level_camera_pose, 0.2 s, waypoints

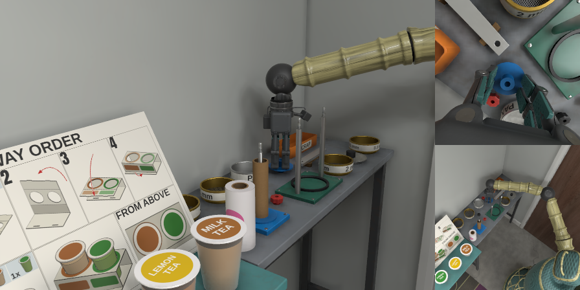R 167 422 1147, -1 100 0, -15 0 -99, 50. Camera 462, -1 31 95, 100 4 0
R542605537499600500485500401050

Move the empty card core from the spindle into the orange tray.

R542603537
